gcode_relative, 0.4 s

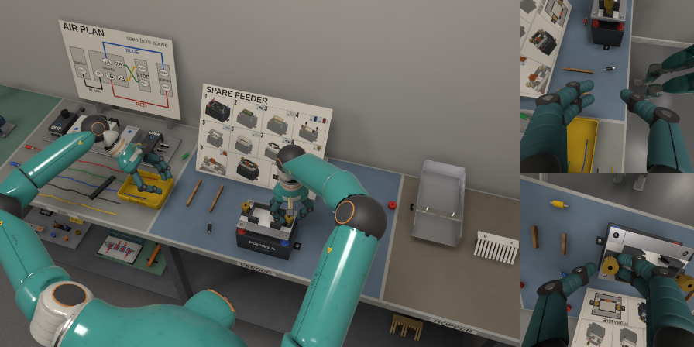R 510 -91 1010, 0 -1 -100, -31 95 -1, 30, tips 0 -24 145, 12 23 147, -12 23 147. L 482 286 1045, 5 -62 -78, -100 -9 1, 37, tips 0 27 145, 12 -27 147, -12 -26 147. Base. Camera -178 -278 2054, 59 23 -77, 33 -94 -3

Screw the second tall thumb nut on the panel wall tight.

T1 G91 G1 X1.3 Y1.6 Z0.8 A0.4 B0.3 C47.0 S30.2
T2 G91 G1 X0.0 Y0.0 Z0.0 A0.0 B0.0 C0.0 S36.8
